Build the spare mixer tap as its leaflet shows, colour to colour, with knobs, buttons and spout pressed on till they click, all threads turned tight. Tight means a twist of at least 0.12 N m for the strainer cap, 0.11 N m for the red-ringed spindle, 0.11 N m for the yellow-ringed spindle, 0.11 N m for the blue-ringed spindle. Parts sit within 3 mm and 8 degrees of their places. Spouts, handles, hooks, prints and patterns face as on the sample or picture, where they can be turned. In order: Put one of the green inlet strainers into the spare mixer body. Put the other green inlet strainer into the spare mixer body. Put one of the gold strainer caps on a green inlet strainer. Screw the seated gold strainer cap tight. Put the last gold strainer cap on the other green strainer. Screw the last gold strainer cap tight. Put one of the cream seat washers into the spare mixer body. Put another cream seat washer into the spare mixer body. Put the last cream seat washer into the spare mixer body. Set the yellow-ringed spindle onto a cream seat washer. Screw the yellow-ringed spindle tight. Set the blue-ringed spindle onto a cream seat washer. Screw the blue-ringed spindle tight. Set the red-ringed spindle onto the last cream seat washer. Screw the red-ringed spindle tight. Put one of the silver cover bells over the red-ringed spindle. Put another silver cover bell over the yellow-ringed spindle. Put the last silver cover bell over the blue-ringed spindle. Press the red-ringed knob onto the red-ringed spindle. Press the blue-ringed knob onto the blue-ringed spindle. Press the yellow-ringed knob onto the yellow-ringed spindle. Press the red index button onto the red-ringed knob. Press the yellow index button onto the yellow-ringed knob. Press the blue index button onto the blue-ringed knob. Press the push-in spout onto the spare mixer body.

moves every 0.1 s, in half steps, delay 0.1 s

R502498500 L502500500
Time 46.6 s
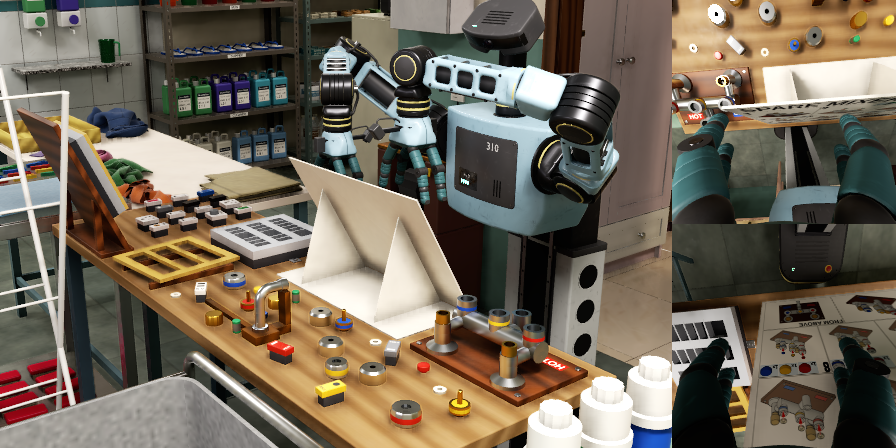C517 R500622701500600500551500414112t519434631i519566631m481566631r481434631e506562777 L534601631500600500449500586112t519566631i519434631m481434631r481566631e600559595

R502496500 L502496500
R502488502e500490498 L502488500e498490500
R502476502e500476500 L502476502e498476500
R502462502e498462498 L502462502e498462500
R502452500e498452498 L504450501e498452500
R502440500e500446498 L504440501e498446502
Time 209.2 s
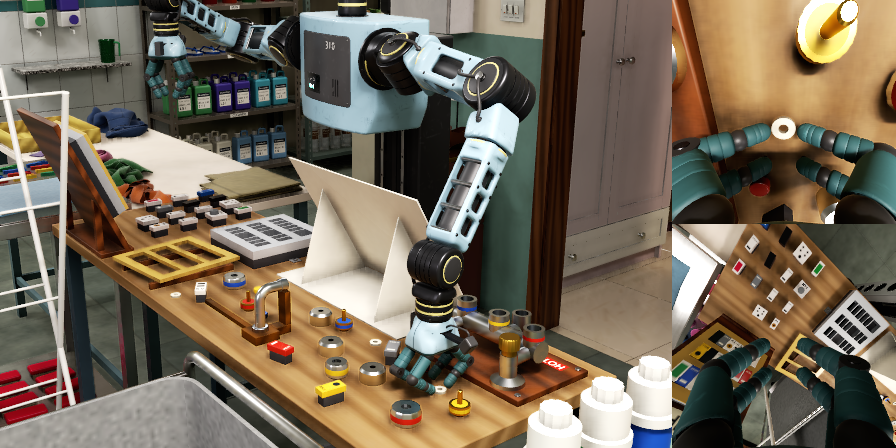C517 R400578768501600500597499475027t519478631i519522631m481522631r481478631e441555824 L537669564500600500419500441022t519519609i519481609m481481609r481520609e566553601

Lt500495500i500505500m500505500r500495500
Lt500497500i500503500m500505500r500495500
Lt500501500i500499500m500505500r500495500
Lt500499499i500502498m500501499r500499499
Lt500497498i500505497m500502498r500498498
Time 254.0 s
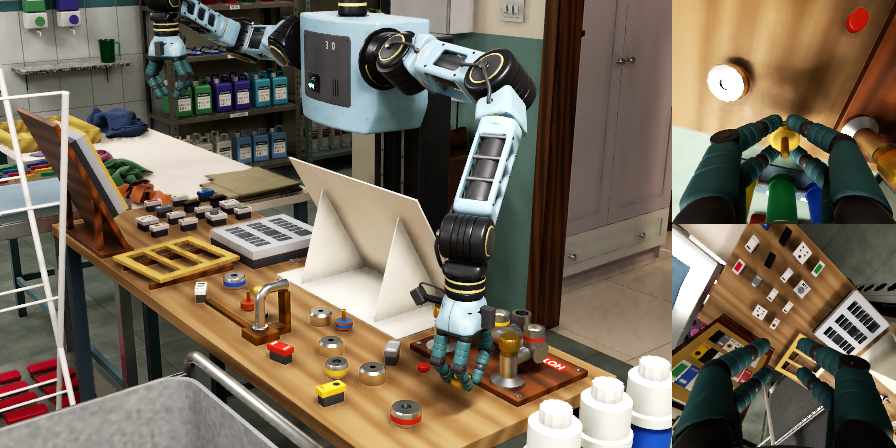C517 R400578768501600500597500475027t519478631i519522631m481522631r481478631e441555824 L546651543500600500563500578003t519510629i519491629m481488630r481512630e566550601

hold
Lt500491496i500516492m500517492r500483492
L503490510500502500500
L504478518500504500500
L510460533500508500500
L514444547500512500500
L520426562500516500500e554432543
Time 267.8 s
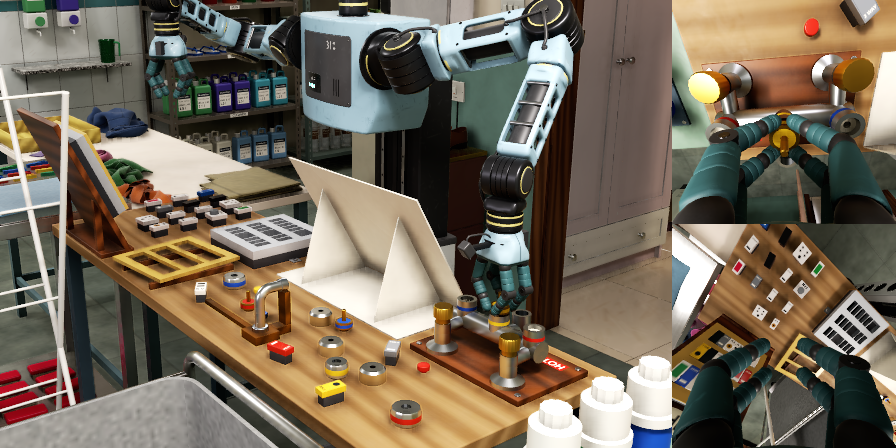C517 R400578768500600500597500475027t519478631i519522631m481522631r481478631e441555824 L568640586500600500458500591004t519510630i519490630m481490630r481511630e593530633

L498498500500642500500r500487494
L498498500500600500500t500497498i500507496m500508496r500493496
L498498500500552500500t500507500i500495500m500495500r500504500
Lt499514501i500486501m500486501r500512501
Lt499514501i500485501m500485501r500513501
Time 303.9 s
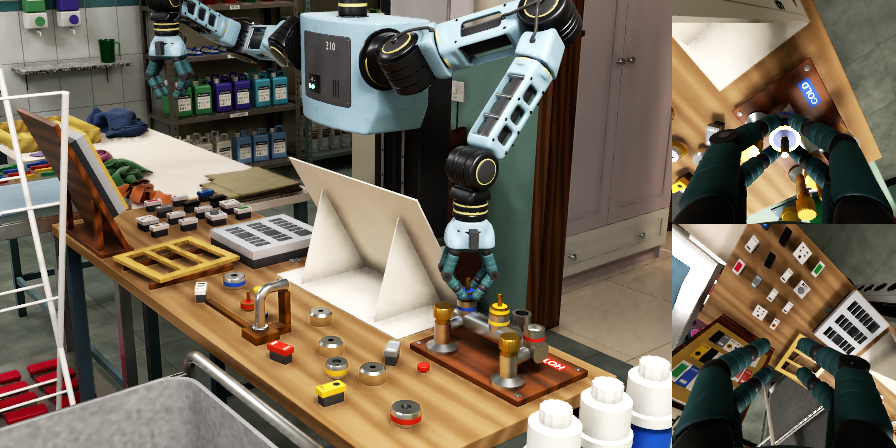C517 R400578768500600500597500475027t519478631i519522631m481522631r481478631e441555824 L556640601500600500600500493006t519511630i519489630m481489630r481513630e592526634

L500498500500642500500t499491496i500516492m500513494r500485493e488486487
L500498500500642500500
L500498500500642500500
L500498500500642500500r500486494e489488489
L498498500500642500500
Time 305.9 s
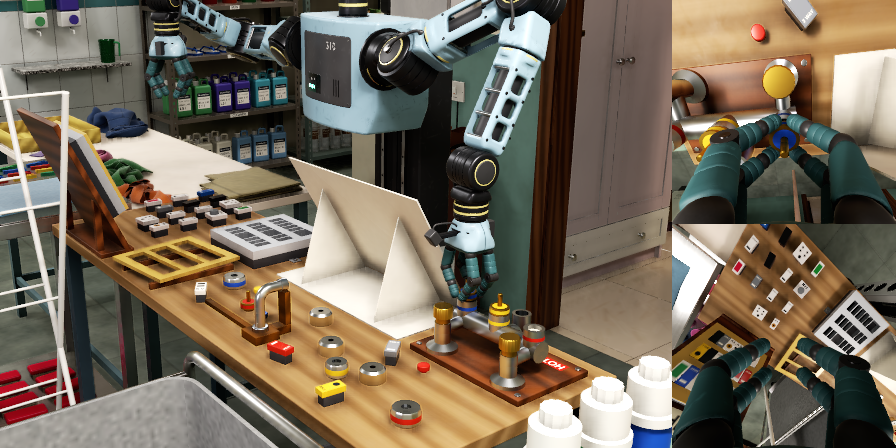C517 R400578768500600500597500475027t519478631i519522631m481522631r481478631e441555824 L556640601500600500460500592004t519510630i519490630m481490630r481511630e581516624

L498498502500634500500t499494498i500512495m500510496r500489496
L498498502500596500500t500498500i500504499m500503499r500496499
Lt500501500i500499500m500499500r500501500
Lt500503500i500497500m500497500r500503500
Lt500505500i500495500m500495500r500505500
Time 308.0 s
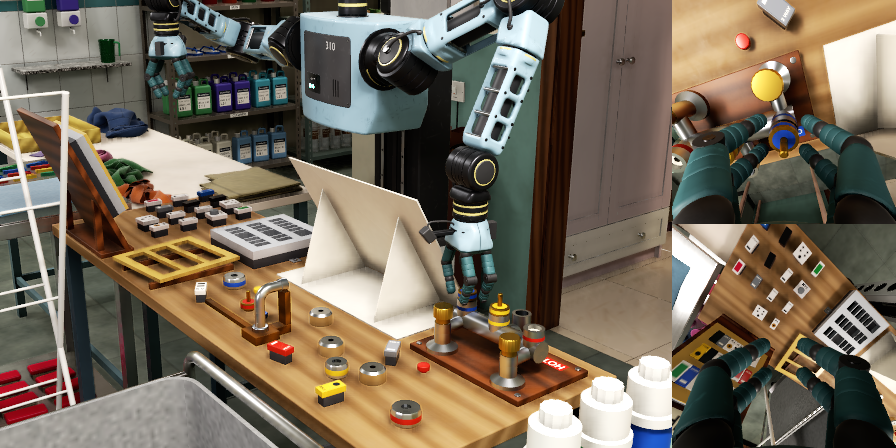C517 R400578768500600500597500475027t519478631i519522631m481522631r481478631e441555824 L556640601500600500459500591034t518525631i519475631m481475631r481525631e581516624

L500500502500360500500e513510510
L502500500500360500500
L500498500500358500500
L502500502500358500500e513510510
L500500502500358500500
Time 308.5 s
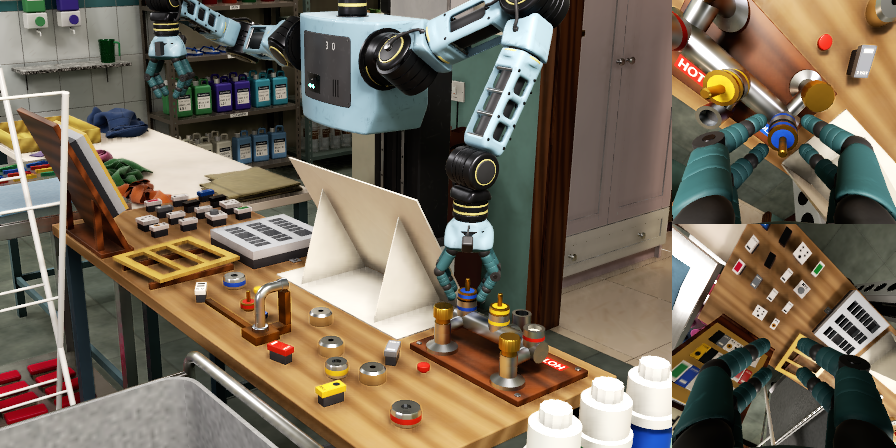C517 R400578768501600500597499475027t519478631i519522631m481522631r481478631e441555824 L556640601500600500402500520034t518525631i519475631m481475631r481525631e584518626

L500500500500360500500
L500498500500360500500e514512512
L502498500500358500500
L500500500500358500500
L502500502500358500500e514512512
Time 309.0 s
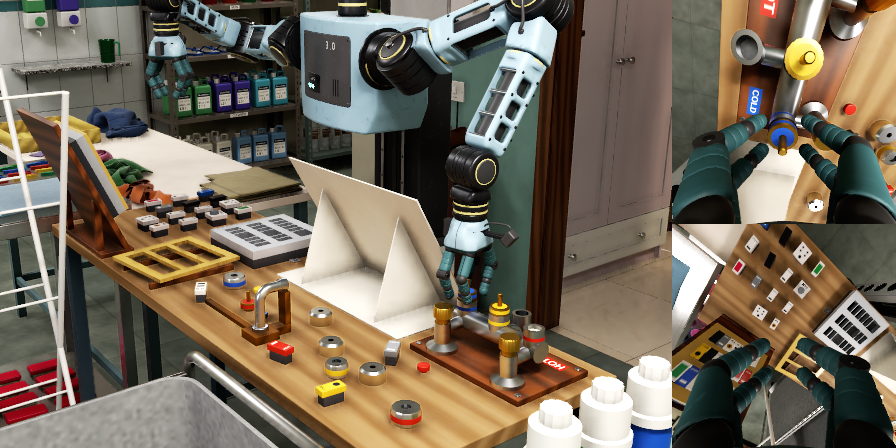C517 R400578768501600500597499475027t519478631i519522631m481522631r481478631e441555824 L556640601500600500435500424034t518525631i519475631m481475631r481525631e587520629

L500500502502360500500
L500498500502358500500
L500500500502358500500e514514512
L502500500500358500500
L500500502500360500500t500496500i500504500m500504500r500496500e516518516
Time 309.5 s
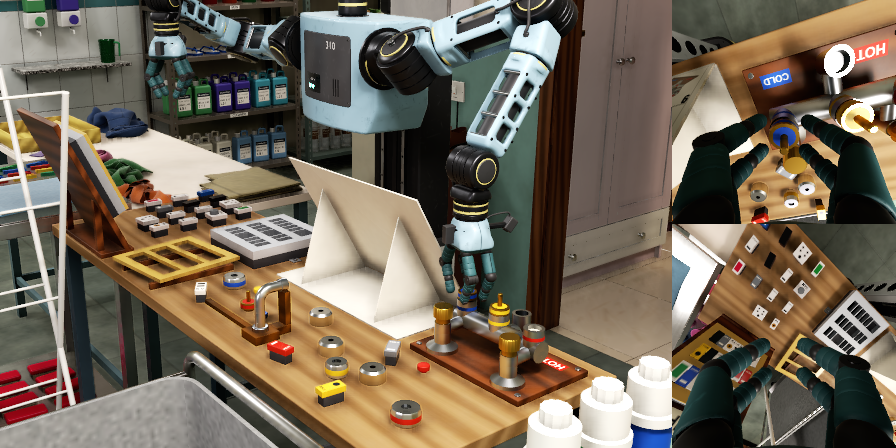C517 R400578768500600500597500475027t519478631i519522631m481522631r481478631e441555824 L556639601500600500534500406034t518525631i519475631m481475631r481525631e589522631

L500498500500360500500t500497499i500504499m500504499r500496499
L500500500500358500500t500496500i500504500m500504500r500496500
L502500500500358500500t500496499i500506499m500505499r500495499e514518516
L500500500500366500500t500497501i500503501m500503501r500497501
L500500502502406500500t500490501i500511501m500510501r500490501
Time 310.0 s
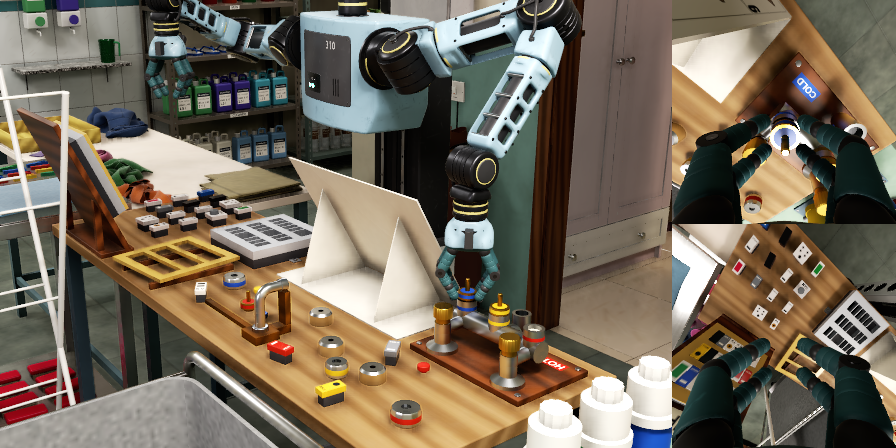C517 R400578768500600500597500475027t519478631i519522631m481522631r481478631e441555824 L556639601500600500599500484027t518522631i519478630m481478630r481521630e592526634

Lt500497499i500504499m500504499r500496499
L502500500500484500500t500496500i500503500m500503500r500497500
Lt500498499i500502499m500502499r500498499
Lt500494499i500507498m500508498r500492498
L500498500500508500500t500494498i500508497r500491497
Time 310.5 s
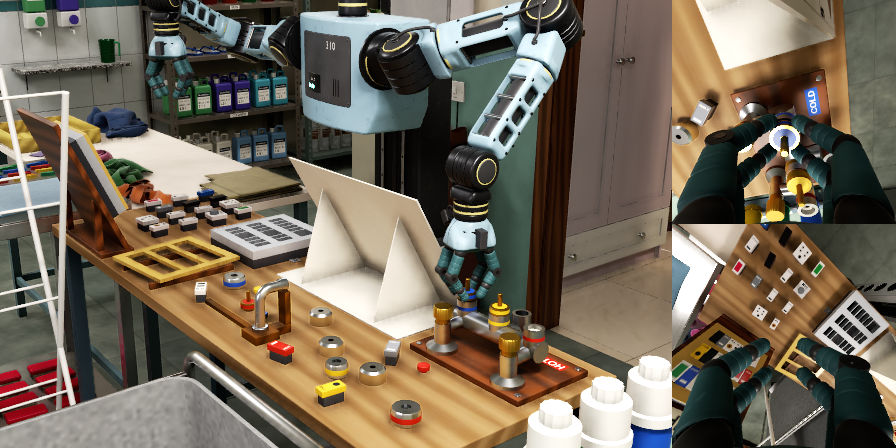C517 R400578768500600500597500475027t519478631i519522631m481522631r481478631e441555824 L556640601500600500593500536013t518515631i519485631m481485631r481515631e593527635

L500498500500548500500t500494498i500508497m500508497
L498498500500594500500t500493498i500509497m500509497r500491497e493490491
L498500500500626500500t500492497i500510496m500510496r500489496
L500500500500638500500t500491497i500512495m500512495r500488495
L500500500500640500500t500490496i500513494m500513494r500486494e486484486
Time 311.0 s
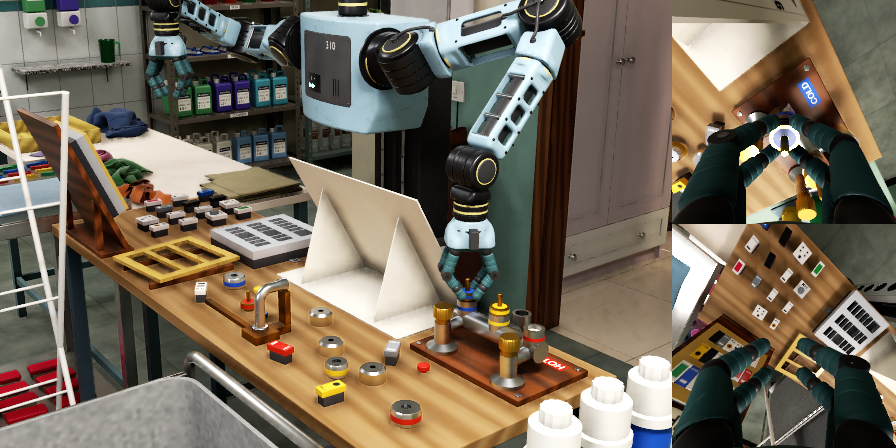C517 R400578768500600500597500475027t519478631i519522631m481522631r481478631e441555824 L556640601500600500600500493008t519513631i519488630m481488630r481513630e592526634

L500498500500642500500i500515493m500515493r500485493
L498498500500642500500e489488489
L500498500500642500500
L498498500500642500500
L500498500500642500500e489488489
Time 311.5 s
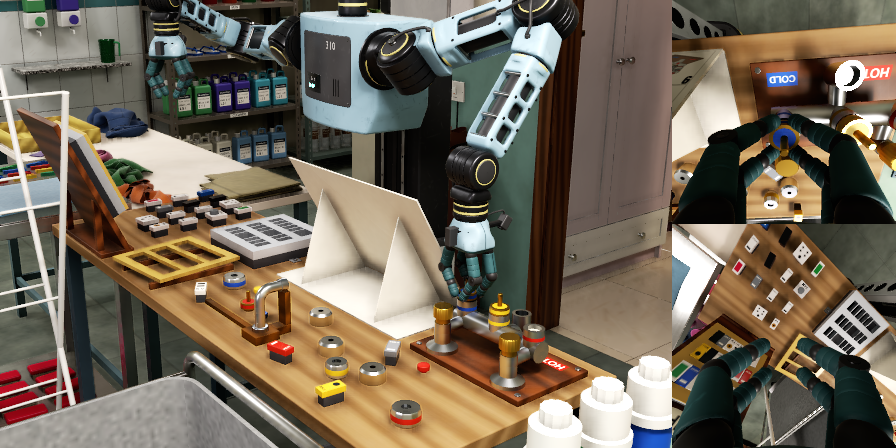C517 R400578768500600500597500475027t519478631i519522631m481522631r481478631e441555824 L556640601500600500553500415007t519512630i519489630m481489630r481512630e589523631

L498498500500642500500
L498498500500642502500
L498498500500642502500e489488491
L498498500500642502500
L498498500498642500500
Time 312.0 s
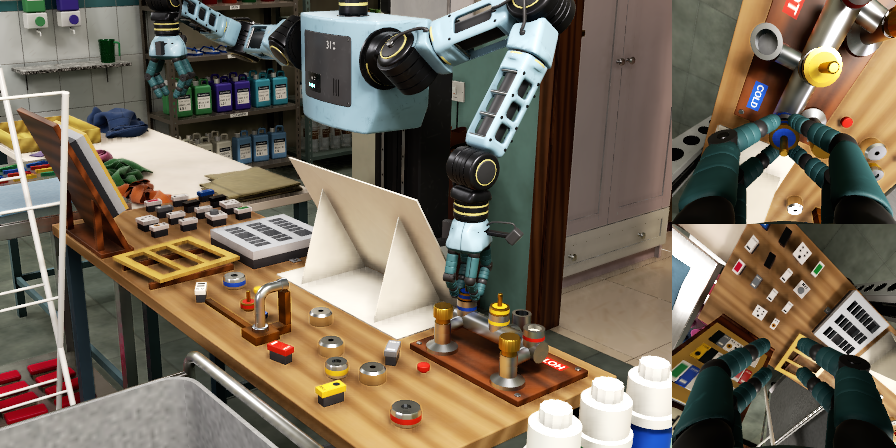C517 R400578768500600500597500475027t519478631i519522631m481522631r481478631e441555824 L556640601500600501442500418007t519511630i519489630m481489630r481512630e586520628

L498498500498640500500e489490491
L498498500498640500500
L498498500500642500500
L498498500500642500500e489492491
L498498500500642500500
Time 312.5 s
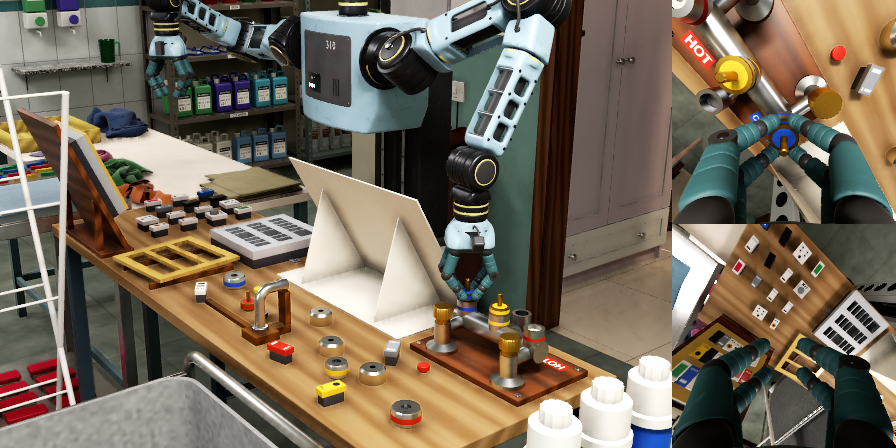C517 R400578768500600500597500475027t519478631i519522631m481522631r481478631e441555824 L556640601500600500400500510006t519511630i519489630m481489630r481511630e584518626

L498498500500642500500
L498498500500642500500e489492493
L498498500500642500500
L498498500500640500500
L498498500500640500500e489494493
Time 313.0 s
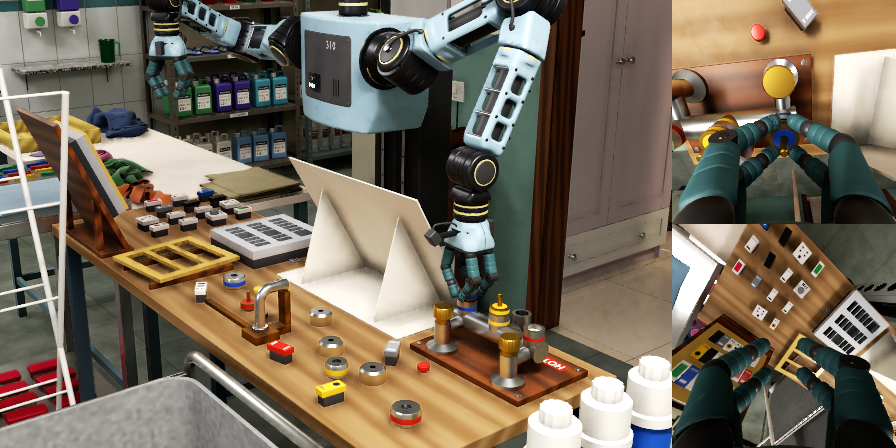C517 R400578768500600500597500475027t519478631i519522631m481522631r481478631e441555824 L556640601500600500460500592005t519511630i519489630m481489630r481512630e581516624

L498498500500634500500i500514494m500514494r500486494
L498498500500596500500t499497498i500507496m500508496r500492496
Lt499507500i500495500m500496500r500504500
Lt499513501i500487501m500487501r500512501
Lt500514501i500485502m500486501r500513501
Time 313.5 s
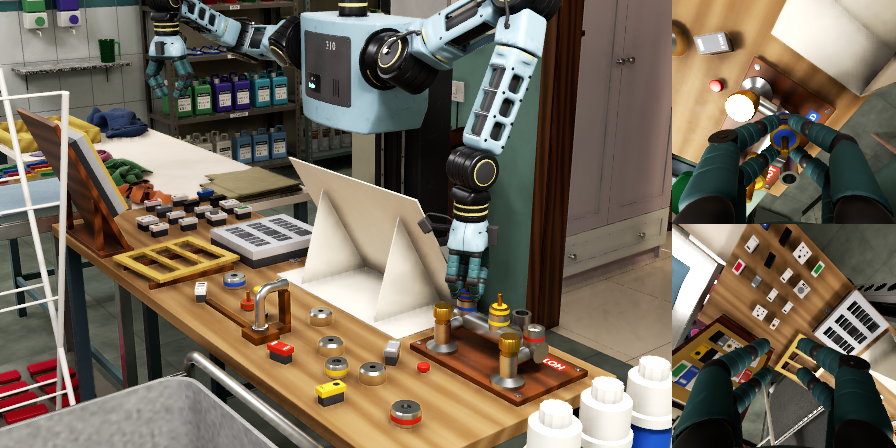C517 R400578768500600500597500475027t519478631i519522631m481522631r481478631e441555824 L556640601500600500541500591008t519512630i519489629m481488630r481513630e579515622

Lt500511501m500488501r500513501
L502500502500500500500t500504501i500494501m500494501r500506501
L502500502m500498500r500502500
Lt500499500r500499500
hold
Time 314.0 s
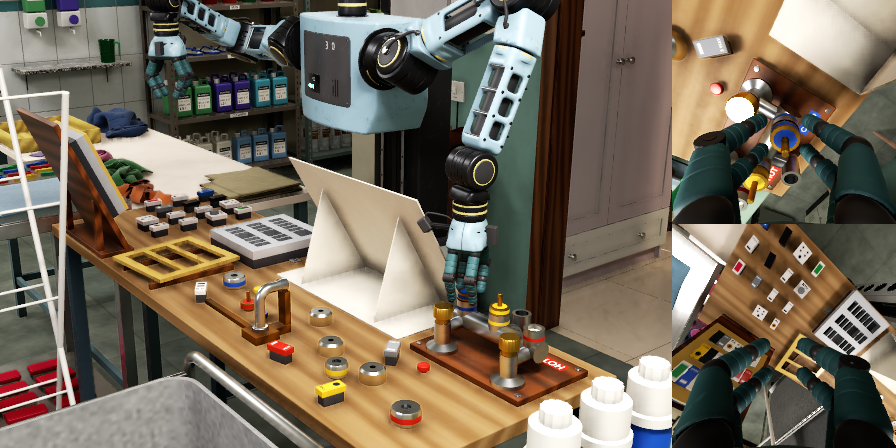C517 R400578768501600500597499475027t519478631i519522631m481522631r481478631e441555824 L556640601500600500542500591035t519526631i519475631m481475631r481526631e579515622

hold
L500500500500454500500
L502498500500406500500e511506509
L502498500500370500500
L502498502500360500500
L502500502500358500500
